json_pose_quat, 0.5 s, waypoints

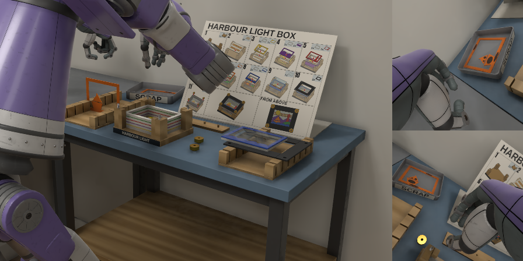R 442 65 175, 0 8 -100, 100 5 0, 22, tips 15 28 124, 24 65 125, 6 66 125, -10 40 66. L 538 371 121, 1 1 -100, -91 41 0, 10, tips 18 -29 107, 18 -64 107, 6 -44 74, -10 -40 66. Base. Camera -687 -898 503, 77 55 -34, 59 -81 2
{"right": {"position": [0.442, 0.065, 0.175], "rotation": [0.027, -0.689, -0.723, -0.029], "gripper": 0.022, "thumb": [0.015, 0.028, 0.124], "index": [0.024, 0.065, 0.125], "middle": [0.006, 0.066, 0.125], "ring": [-0.010, 0.040, 0.066]}, "left": {"position": [0.538, 0.371, 0.121], "rotation": [0.004, -0.542, 0.840, 0.001], "gripper": 0.010, "thumb": [0.018, -0.029, 0.107], "index": [0.018, -0.064, 0.107], "middle": [0.006, -0.044, 0.074], "ring": [-0.010, -0.040, 0.066]}, "base": [0.000, 0.000, 0.000]}

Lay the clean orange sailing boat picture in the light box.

{"right": {"position": [0.387, 0.221, 0.139], "rotation": [0.000, -0.690, -0.724, -0.001], "gripper": 0.023, "thumb": [0.015, 0.029, 0.124], "index": [0.024, 0.066, 0.125], "ring": [-0.010, 0.040, 0.067]}, "left": {"position": [0.537, 0.370, 0.121], "rotation": [0.003, -0.543, 0.840, 0.002], "thumb": [0.018, -0.029, 0.106], "index": [0.018, -0.064, 0.108], "middle": [0.006, -0.043, 0.074], "ring": [-0.010, -0.040, 0.065]}}
